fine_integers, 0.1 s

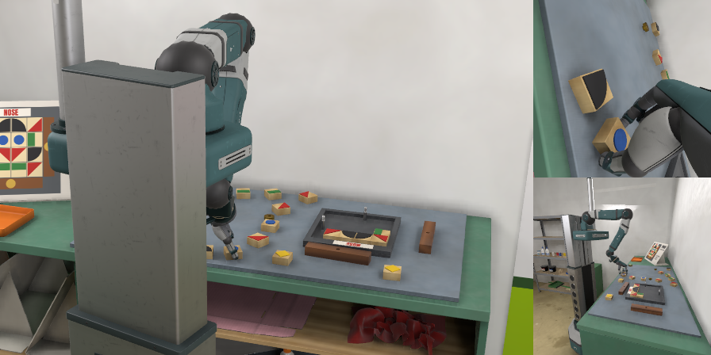R 360 94 31, 26 -26 -93, 71 71 0, 22, tips 15 21 125, 15 72 125, 7 44 67. Base. Camera -1081 -833 821, 82 47 -33, 51 -86 2
36012,9404,3062,10669,25664,-2058,2201,1500,2074,12458,1497,7190,12532,659,4359,6672,0,0,0

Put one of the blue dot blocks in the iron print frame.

36026,9409,3019,10514,25636,-2081,748,1512,2485,12349,1514,6708,12429,657,4360,6661,9,0,-2
